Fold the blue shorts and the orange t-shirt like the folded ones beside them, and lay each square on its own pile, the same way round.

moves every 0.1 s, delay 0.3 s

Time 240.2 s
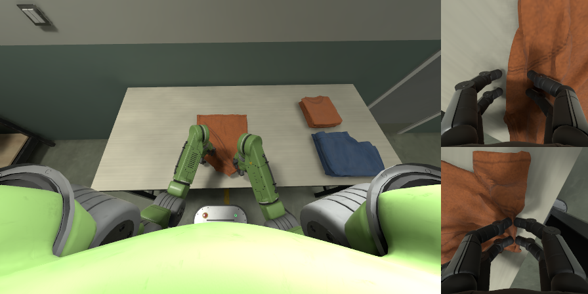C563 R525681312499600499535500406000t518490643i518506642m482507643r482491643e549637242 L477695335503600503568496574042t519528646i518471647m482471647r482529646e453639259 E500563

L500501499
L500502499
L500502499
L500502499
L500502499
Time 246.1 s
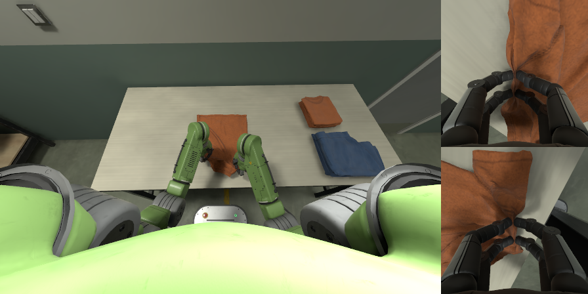C563 R524682313500600499535500406000t518490643i518506642m482507643r482491643e549637242 L476689333501600500562499578000t519509643i518492643m482492643r482508643e453637260 E500563

R500501499 L497497495499497501500
L498498495499496500500
R500501499500501500500 L497498495500496500500
L497498494500496500500
L497499494500496500500
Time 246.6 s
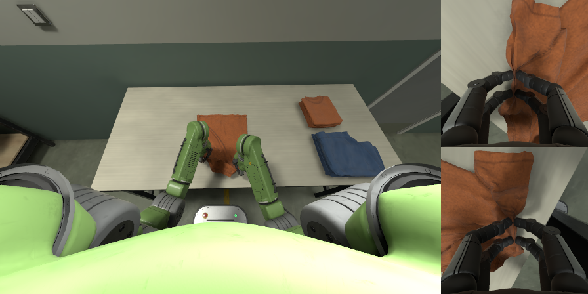C563 R525683313500600500535500406000t518490643i518506642m482507643r482491643e549638242 L475687331500600500559501581000t519509643i518492643m482492643r482508643e452637259 E500563

R500500499 L497499494500496500500
R500501499 L497499494500496500500
L497499494500497500500
R500501499 L497499494500497500500
R500501499500501500500 L497499494500497500500
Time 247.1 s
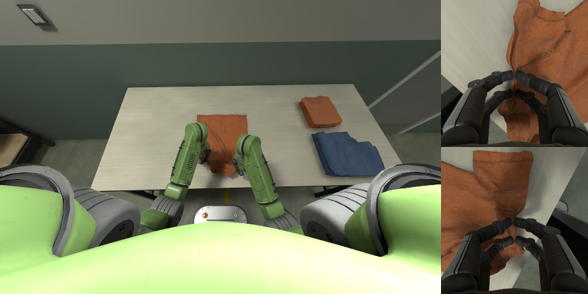C563 R525683313500600500535500406000t518490643i518506642m482507643r482491643e549638242 L474686328500600500552500585000t519509643i518492643m482492643r482508643e451637256 E500563

L497499494500497500500
L497499494500497500500
L497499493500497500500
R500500499 L498499493
L498499494500498500500
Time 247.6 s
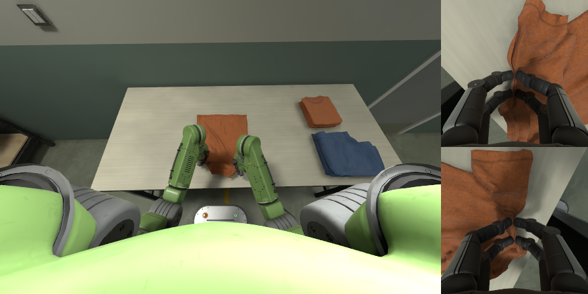C563 R525684313500600500534500406000t518490643i518506642m482507643r482491643e549638242 L472686326500600500548500588000t518509643i518492643m482492643r482508643e451637253 E500563

R500500499 L497499494500497500500
R500500499 L497500494500497500500
L497500494500498500500
R500500499500501500500 L497499494500498501500
L497499494500497501500
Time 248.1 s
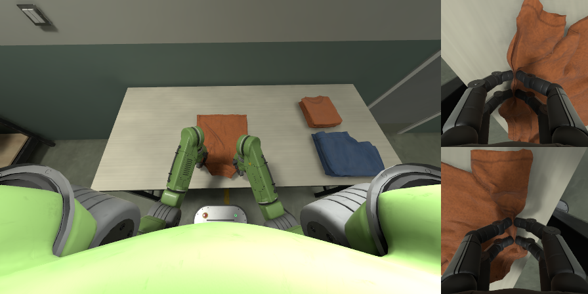C563 R525684313500600500534500406000t518490643i518506642m482507643r482491643e549638242 L471686323500600500543500590000t518509643i518492643m482492643r482508643e450638250 E500563

R500501499 L498499494
L498499494500498500500
L497499494500498500500
R499500498 L497500494500498500500
L497500493500498500500
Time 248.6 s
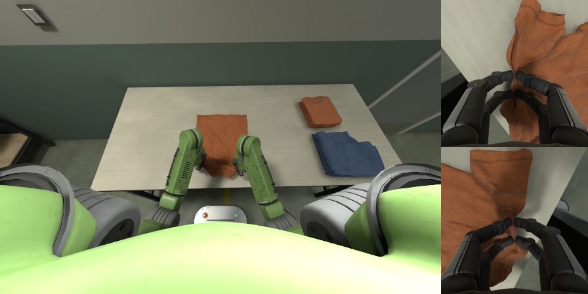C563 R525685313500600500533500406000t518490643i518506642m482507643r482491643e549638242 L469686320499600499540501592000t518509643i518492643m482492643r482508643e449638247 E500563

L497500493500497500500
R500500499 L498499494
L498499494500498500500
R500500499 L497500494500498500500
L498500495500498500500
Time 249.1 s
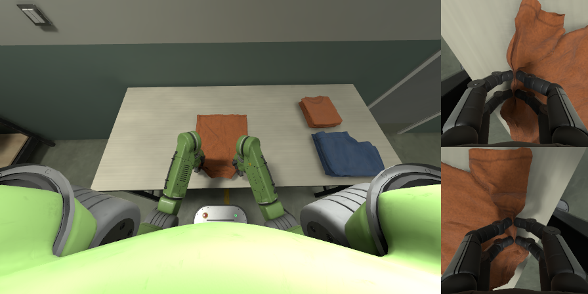C563 R524685313500600500533500406000t518490643i518506642m482507643r482491643e549638242 L468686317499600500536501593000t518509643i518492643m482492643r482508643e448638244 E500563

R500500499 L499499498
hold
hold
hold
hold
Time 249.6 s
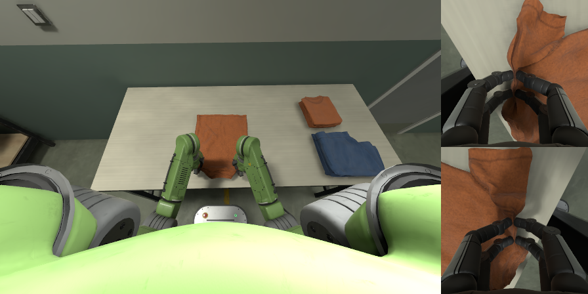C563 R524685313500600500533500406000t518490643i518506642m482507643r482491643e549638241 L467686316500600499533501594000t518509643i518492643m482492643r482508643e448638243 E500563

hold
R500503499500501500500 L500503498
R501506498 L500506497
R501508498 L500507497
R500507498 L500507497
R500507498 L500507497
R501507498 L499507497
R501508499501500501500 L500507497501500499500
